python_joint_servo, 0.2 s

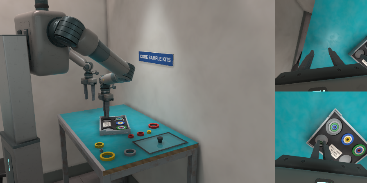R joints 60 -5 -99 71 -118 76 -97, 512 151 57, 1 0 -100, -2 -100 0, 13. L joints 85 57 -124 98 80 -53 60, 541 421 129, 0 0 -100, 26 -97 0, 64. Torso joints 919. Camera -435 -1243 612, 65 73 -22, 74 -67 -1
right.servo_j([1.040, -0.093, -1.722, 1.238, -2.064, 1.321, -1.689])
right.gripper.move(0.013)
left.servo_j([1.490, 0.995, -2.157, 1.711, 1.404, -0.930, 1.046])
left.gripper.move(0.064)
torso.move(0.919)

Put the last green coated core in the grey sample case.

right.servo_j([1.029, -0.091, -1.729, 1.223, -2.070, 1.306, -1.698])
right.gripper.move(0.000)
